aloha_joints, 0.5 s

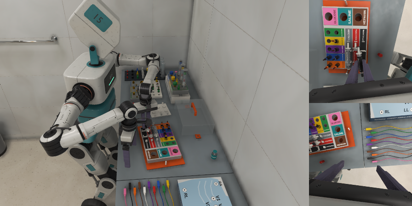R joints 127 84 -113 122 -79 100 -142, 340 -379 168, 0 0 -100, 0 -100 0, 128. L joints 94 1 -94 95 -86 86 -147, 360 -76 86, 0 0 -100, -87 -49 0, 16. Torso joints 342. Base. Camera 534 -1110 994, -10 81 -58, 99 13 2
[1.641, 0.010, -1.644, 1.652, -1.507, 1.492, -2.568, 0.12, 2.218, 1.461, -1.970, 2.130, -1.383, 1.742, -2.470, 1.00, 0.342, 0.000, 0.000, 0.000]

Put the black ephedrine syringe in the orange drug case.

[1.606, -0.042, -1.666, 1.609, -1.541, 1.465, -2.727, 0.10, 2.218, 1.461, -1.969, 2.130, -1.382, 1.742, -2.470, 1.00, 0.342, 0.000, 0.000, 0.000]
